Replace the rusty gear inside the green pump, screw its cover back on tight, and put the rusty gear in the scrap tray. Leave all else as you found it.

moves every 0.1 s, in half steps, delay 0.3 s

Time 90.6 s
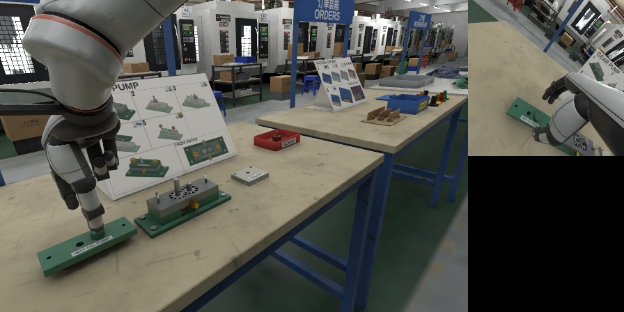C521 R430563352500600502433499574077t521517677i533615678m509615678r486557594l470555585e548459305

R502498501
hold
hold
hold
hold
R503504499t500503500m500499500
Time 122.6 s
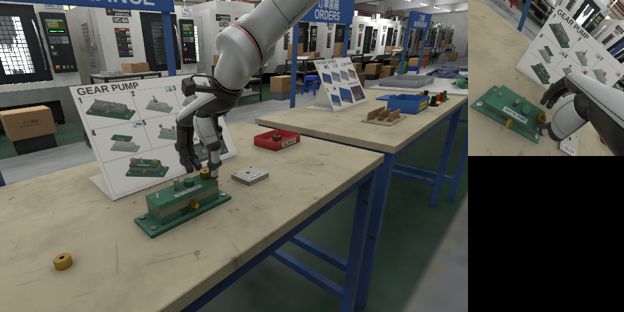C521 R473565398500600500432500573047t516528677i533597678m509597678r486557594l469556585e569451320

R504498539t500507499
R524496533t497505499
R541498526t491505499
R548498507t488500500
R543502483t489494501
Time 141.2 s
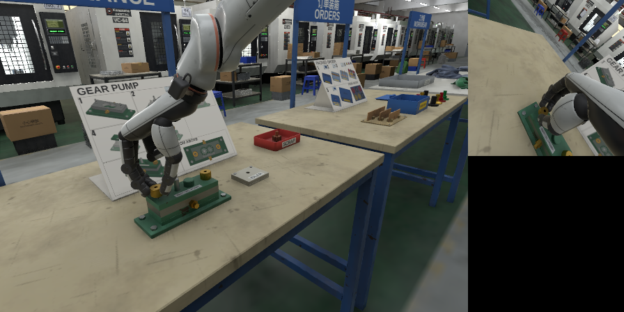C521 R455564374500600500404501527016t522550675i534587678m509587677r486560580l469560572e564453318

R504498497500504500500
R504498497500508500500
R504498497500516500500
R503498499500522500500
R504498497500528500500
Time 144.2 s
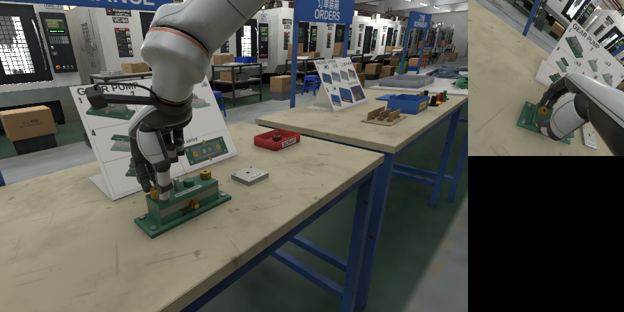C521 R455565374500600500443500582039t521536676i534597678m509597678r486558590l469556583e561452311

R492500507499488502500
R492498507501490503500
R495498506502492501500
R498498504
R501498503499498502500t500503499
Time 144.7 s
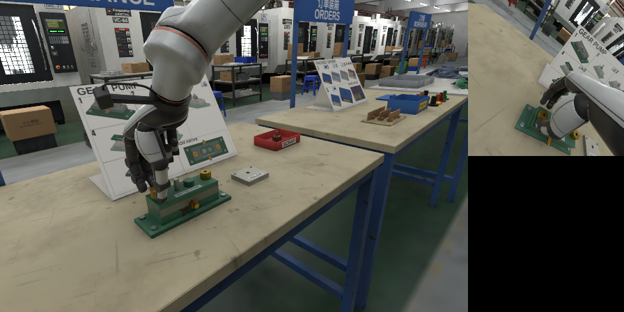C521 R452565376500600500434500576040t521535677i534597678m509597678r486557594l470555584e560453313

Rt500504499
R502498501t500505499
Rt500506499
Rt500507499
Rt500508499
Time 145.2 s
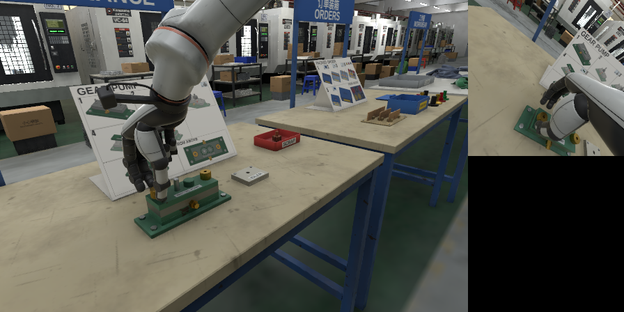C521 R452565377500600500432500573043t521532677i534597678m509597678r486557594l470555584e559454314

hold
Rt500509498
hold
R486498498t500509498
R469498496t500509498
R462496506t502511498
R468496525t501512498
R488496536t498510499
R510498540
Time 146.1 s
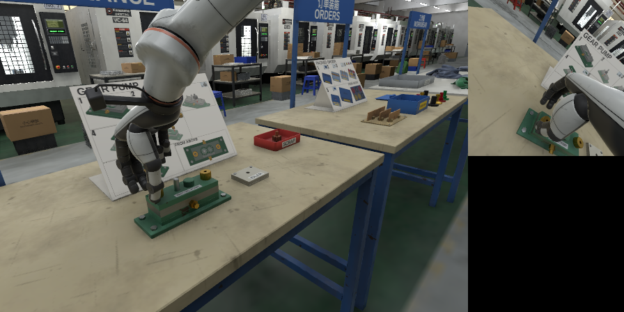C521 R447565376500600500432500573043t522533677i534597678m509597678r486557594l470555584e557455314

R529498533t498498501
R540498519t498495501
R541498497t498493501
R534498479t498491502
R517500464t500490502
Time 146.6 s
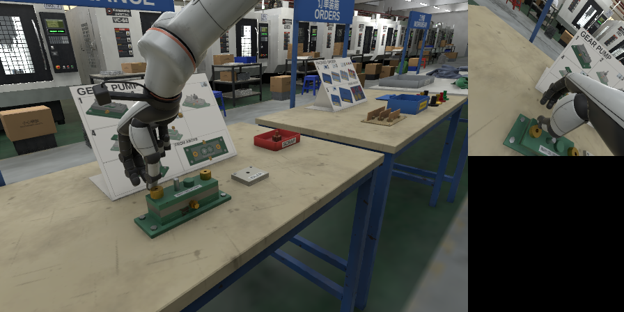C521 R448565385500600500432500573031t522545675i534597678m509597678r486557594l470555584e555458318

R497500454t502489502
R476500462t506491501
R461498475t509497501
R459498498t509503500
R468496521t505507499
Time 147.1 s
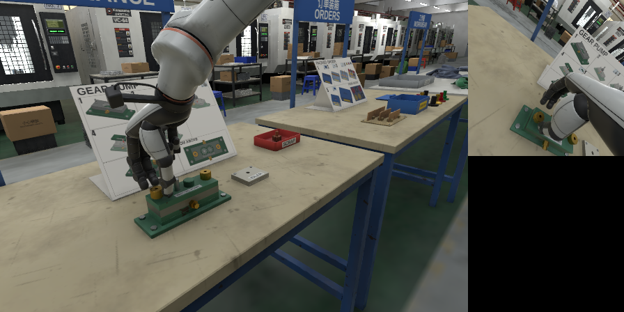C521 R452565378500600500432500573044t515532677i534597678m509597678r486557594l470555584e560454314

R488496534500500500500t502507499
R508496539t499506499
R529498533t496504500
R543498522t491502500
R547500500t488496501
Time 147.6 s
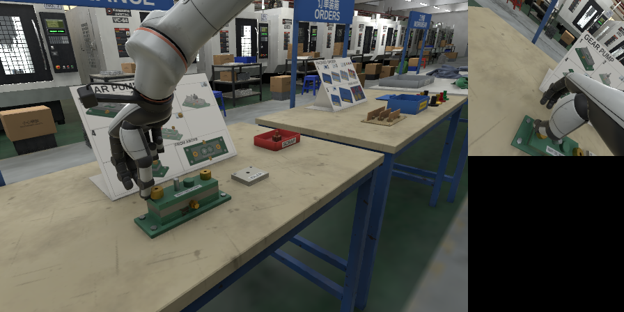C521 R444565381501600500432501573042t529534677i534597678m509597678r486557594l470555584e554458316

R540504477t490491501
R520504461t494488502
R499500455t499488502
R475498464t503493501
R463498476t506497501
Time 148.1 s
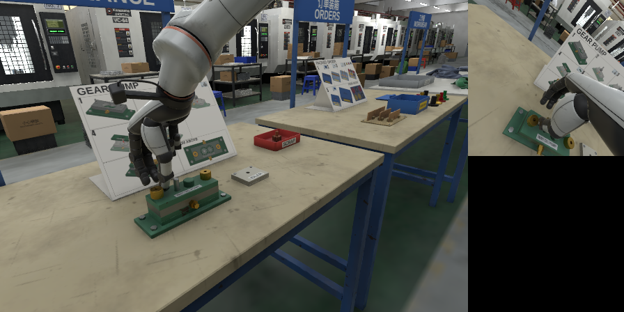C521 R453565383500600500432500573035t517541675i534597678m509597678r486557594l470555584e559455316

R461498497t509503500
R467496520t508508500
R486496535t505511499
R507498541t501512498
R528498535t496510498
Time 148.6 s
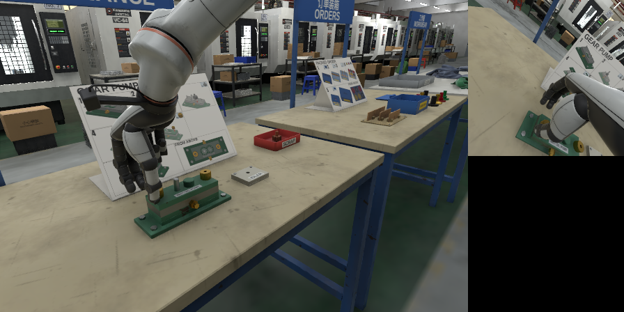C521 R446565377501600500432501573051t521525678i534597678m509597678r486557594l470555584e556456314

R542498524t491506499
R547500500t489498500
R540502477t491494501
R520500463t495490502
R498500457t499489502
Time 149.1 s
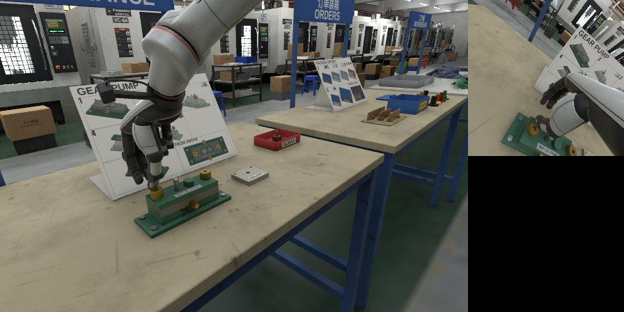C521 R449565386500600500432500574030t525545675i534597678m509597678r486557594l470555584e556457318

R491500467t503490502
R495498482t508495502
Rt509500501
Rt508503500
Rt505504500
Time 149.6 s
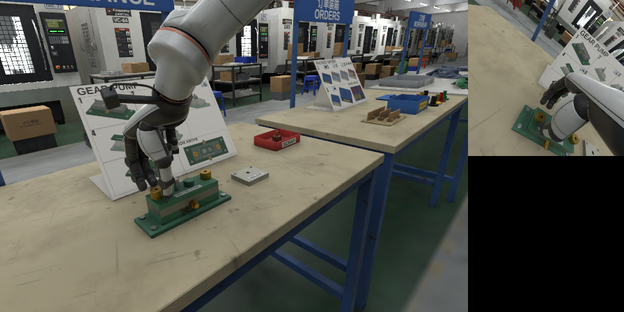C521 R452565378500600500432500573044t514532676i534597678m509597678r486557594l470555584e559454314

Rt504505499
Rt503506499
Rt502507499
Rt502507499
Rt501508499
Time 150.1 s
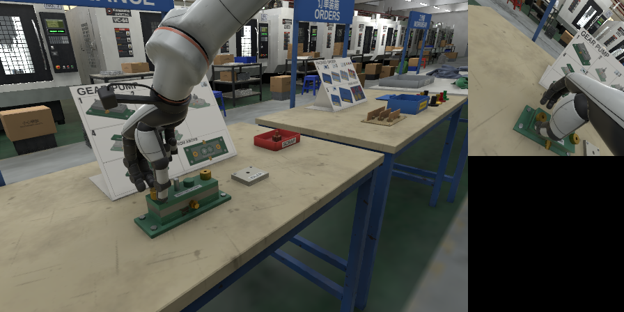C521 R452565377500600500432500573045t522531677i534597678m509597678r486557594l470555584e559454314

R485498495t501509499
R467498491
R461496504t501511498
R469496523t500511498
R490498535
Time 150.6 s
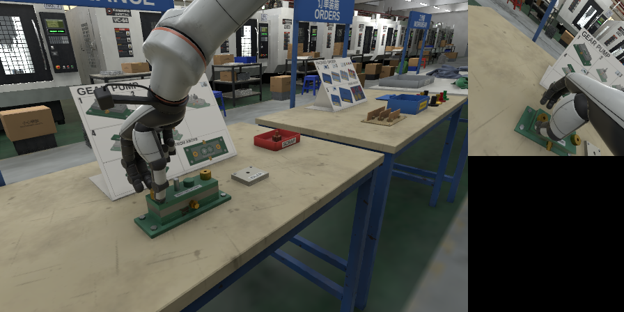C521 R450565376500600500432500573044t522531677i534597678m509597678r486557594l470555584e559454314

R508498539t498502500
R527498532t498498500
R540498519t497495501
R543498498t497493501
R535500477t497491502
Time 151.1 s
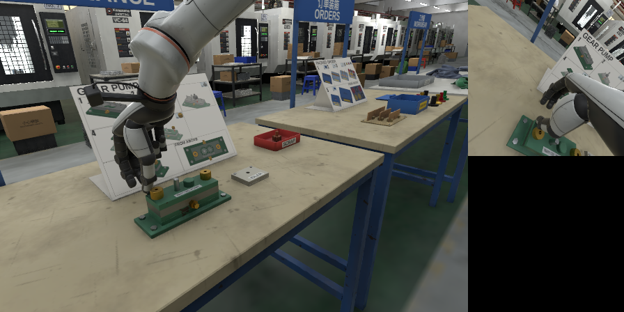C521 R446565384501600500432501573032t524544675i534597678m509597678r486557594l470555584e554459317

R517500464t499490502
R496500456t502489502
R476500462t505491501
R461498475t509497501
R461498497t508503500
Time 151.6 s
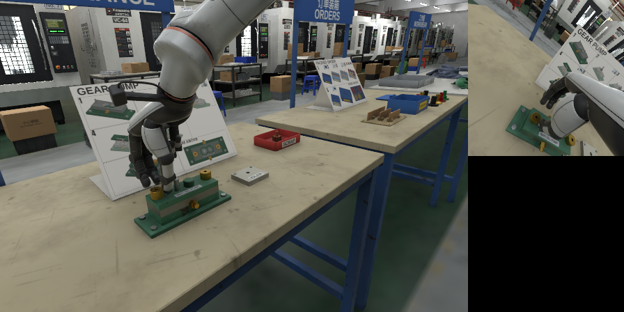C521 R453565381500600500432500573039t515537676i534597678m509597678r486557594l470555584e560454315

R469496519t506507500
R487496533t502507499
R507496541t499508499
R529498533t496506499
R543498522t490504499
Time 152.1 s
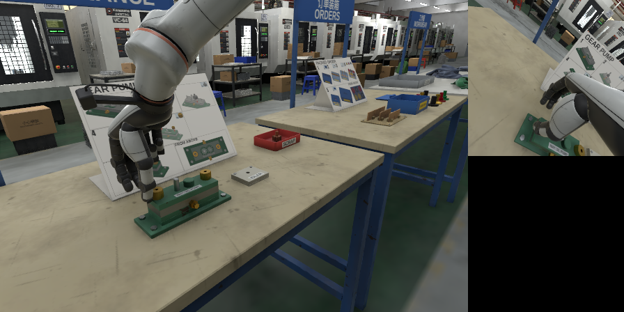C521 R444565379501600500432501573045t526530678i534597678m509597678r486557594l470555584e554458315

R547500500t488497500
R539502478t491492501
R518500462t495489502
R499500455t499489502
R482500463t503492502
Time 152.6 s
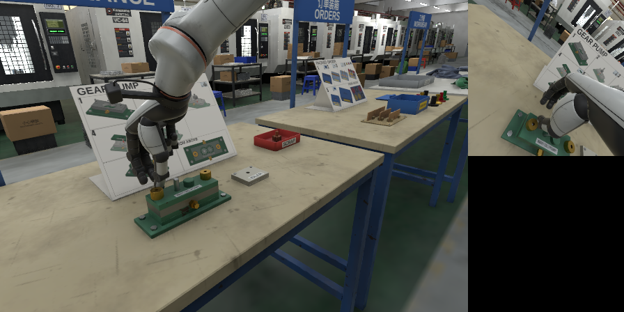C521 R452565385500600500432500574031t520545675i534597678m509597678r486557594l470555584e558456317

R472500474t507497501
R469498490t509502501
R469496505t508506500
R476496518t505508499
R485498526t502508499
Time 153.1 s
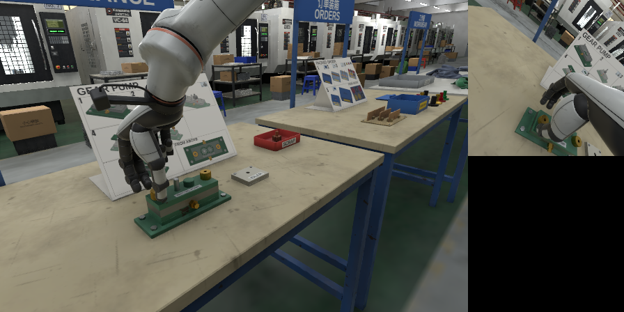C521 R449565376500600500432500573048t517527677i534597678m509597678r486557594l470555584e558455314

R501498531t499507499
R514498531
R525498527t494503499
R534498518t492500499
R536498504t492496500
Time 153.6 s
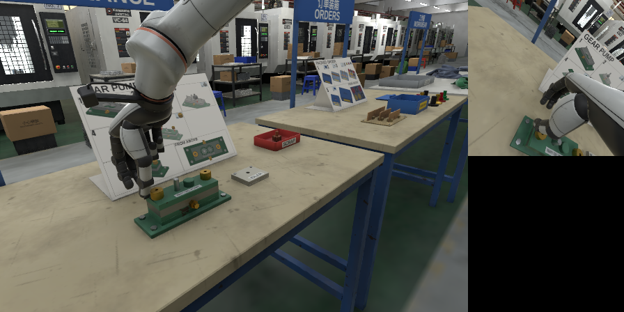C521 R444565382501600500432501573039t529537677i534597678m509597678r486557594l470555584e554459317

R536500490t494493501
R528500478t497492501
R519500469t499491502
R505498467t501494501
R493498468t503496501
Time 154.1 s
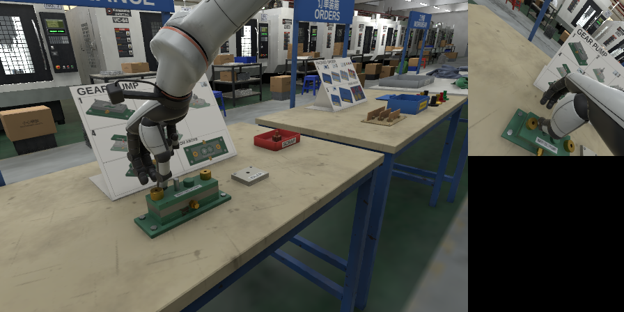C521 R452565384500600500432500573035t518540675i534597678m509597678r486557594l470555584e558456317

R492498479t505499500
R496496489t506502500
Rt505504500
Rt504505500
Rt503505500
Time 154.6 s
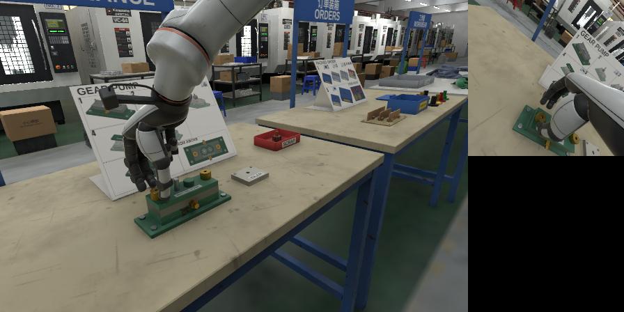C521 R452565378500600500432500573045t519530677i534597678m509597678r486557594l470555584e559454314

R491498496t503506499
R477498492t502507499
R469498495
R471498506t501509499
R480498519
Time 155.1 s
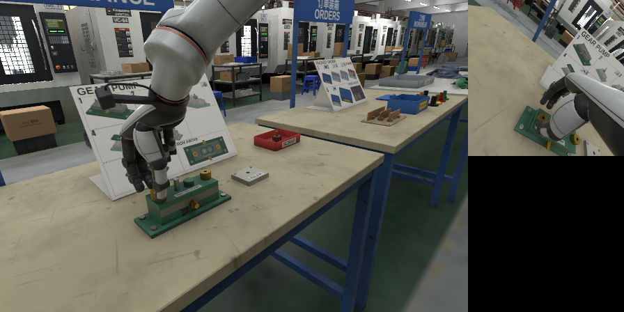C521 R450565377500600500432500573045t522531677i534597678m509597678r486557594l470555584e559454314

R487498527t499505499
R501496531t498502499
R512498530t497500500
R524498524t497497500
R530498516t496495501
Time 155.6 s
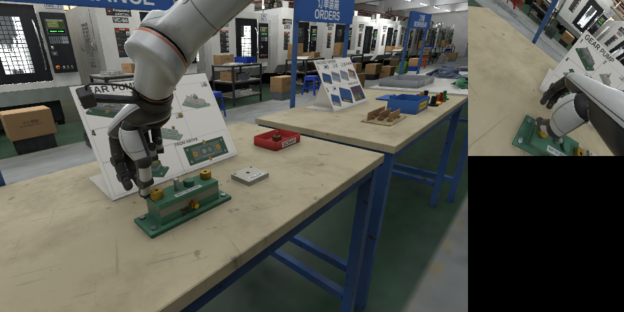C521 R444565381501600500432501573035t524540676i534597678m509597678r486557594l470555584e554458316

R534498503t496493501
R536500490t497492501
R528500478t499490502
R521500470t501490502
R505500465t502492502
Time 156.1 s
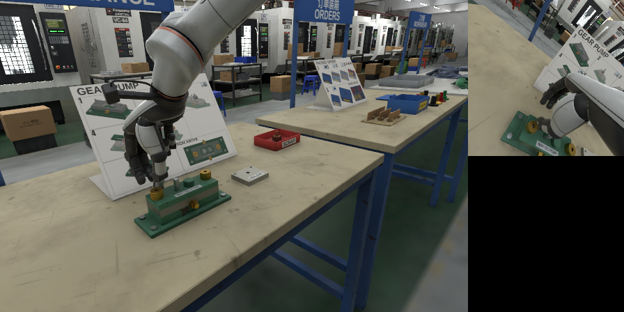C521 R450565385500600500432500573033t520542675i534597678m509597678r486557594l470555584e557457318

R492498465t504496501
R490498478t504499500
Rt504502499
R504498497t502504499
Rt502505499
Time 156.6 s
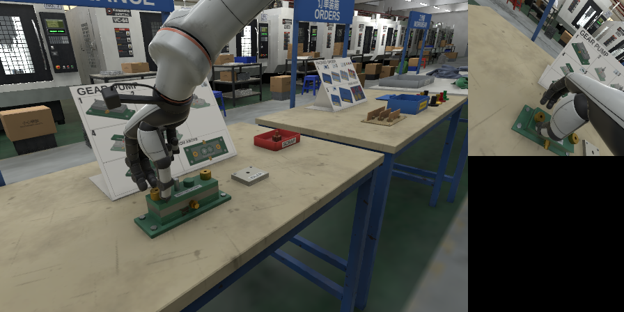C521 R452565378500600500432500573046t520530678i534597678m509597678r486557594l470555584e560454314

Rt501505499
Rt501505500
Rt500506500
Rt500506500
Rt500504499i500499500m500499500
R503496499t500502499i500496500m500495500
R504496497
R508498493500498500500i500495500m500495500
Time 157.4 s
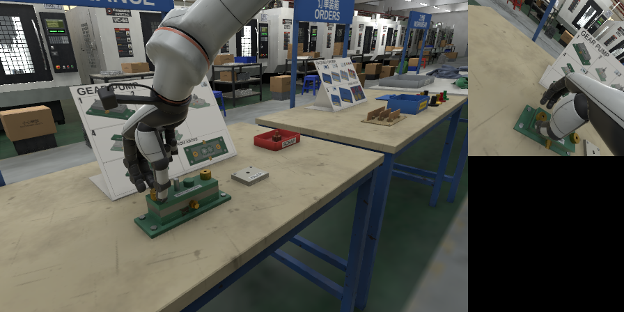C521 R452565377500600500432500573043t522533677i534597678m509597678r486557594l470555584e559454314

R511498490500494500500t500507499i499499500m500499500r500500499
R513498491500486500500t501517497i499494499m500495498r500500496l500501497
R511498492500478500500t502527493i498489497m499490496l501500496
R507498494499472502500t499499501i500499500m500500501r500500501l500500501
R503496499499470502500t499501500i500501500m500500501r500500502l500500502
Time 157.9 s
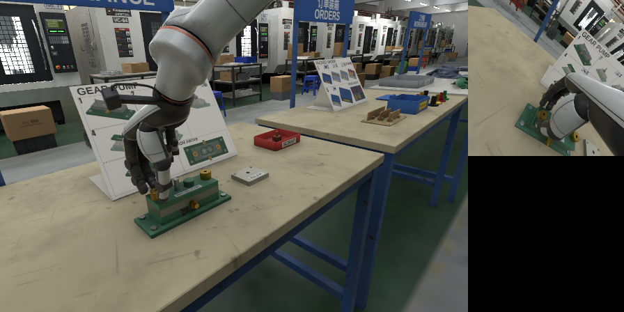C521 R453565376500600500429500571033t522537676i534592678m509591678r486557593l470555584e561453313

R501496503497470501500t500511497i500496499m500496498r500501498l500501499
R502498501498468499500t502524493i499489497m500489496r500500496l501501496
R504496502499468502500t499497501i501503501m500504501r500500502l501500502
R502496501499468502500t499494503i501507502m500506503r500500503l500500503
R501496503499464502500t498493502i501507502m500507502r500500503
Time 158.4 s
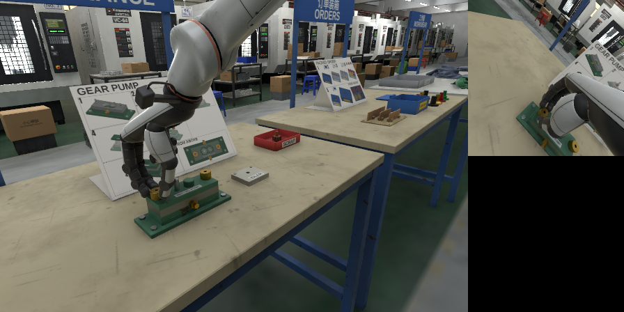C521 R454565375501600500413501549018t522546675i533585676m509586676r486558591l470556582e563452315

R502498501497458501500i500503501m500503501r500500501l500500501
R503498499497456501500t499500500
R501498498496458503500t500502500i500499500m500499500
R502498501496474503500
hold
